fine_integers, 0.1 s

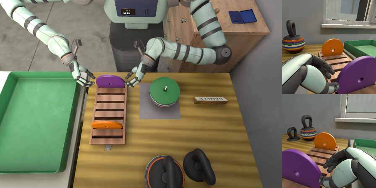R 418 -205 102, 9 70 -70, 100 -6 7, 18, tips 13 24 104, 20 55 105, 5 55 105. L 417 -42 101, 8 -74 -67, -100 -6 -6, 18, tips 12 -24 105, 20 -55 105, 5 -54 105. Base. Camera 773 9 715, -42 2 -91, 0 100 2
41771,-20470,10224,-18166,-17559,-8200,1796,1281,2414,10427,2012,5456,10494,528,5484,10477,41698,-4150,10059,17829,-17189,8507,1753,1223,-2438,10450,1969,-5476,10513,519,-5426,10542,0,0,0

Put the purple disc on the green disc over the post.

41831,-19216,8970,-18174,-17555,-8193,1847,1293,2396,10430,2014,5450,10496,468,5435,10430,41743,-5508,8911,17836,-17190,8496,1774,1220,-2502,10449,1971,-5471,10514,521,-5500,10463,13,2,0
